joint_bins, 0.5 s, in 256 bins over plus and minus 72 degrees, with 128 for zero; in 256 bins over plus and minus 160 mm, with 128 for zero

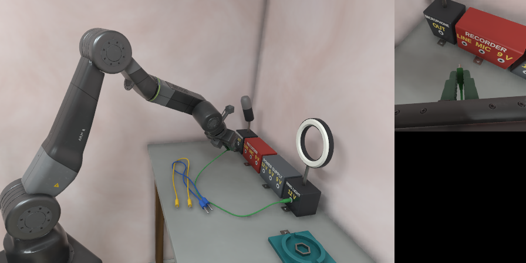R joints 15 37 76 19 24 -25, 705 -211 907, 70 -6 -71, -8 -100 0, 11. Torso joints 325. Base. Camera -183 -654 1373, 77 52 -39, 58 -81 6

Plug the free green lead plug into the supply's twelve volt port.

129 127 146 50 112 225 0 128 128 128 128
